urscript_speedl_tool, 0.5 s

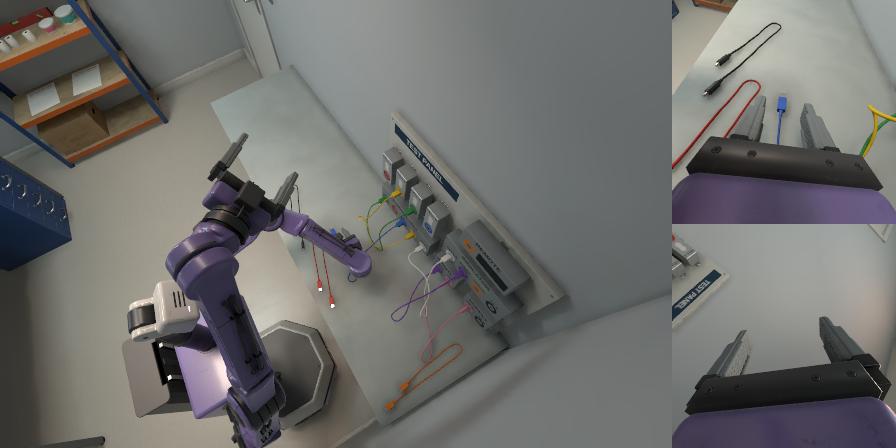R -173 450 353, 29 16 94, -67 -68 32, 94. L -131 1170 541, -42 50 76, 88 0 48, 50. Base. Camera 1235, -10 89 45, 99 12 0

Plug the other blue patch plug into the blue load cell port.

speedl(in_tool([0.000, 0.000, 0.000, 0.00, 0.00, 0.00]), a=5) # right
rq_move(0) # right
speedl(in_tool([-0.008, 0.002, 0.057, 0.01, 0.00, -0.01]), a=5) # left
rq_move(170) # left
set_base([0.000, 0.000, 0.000])
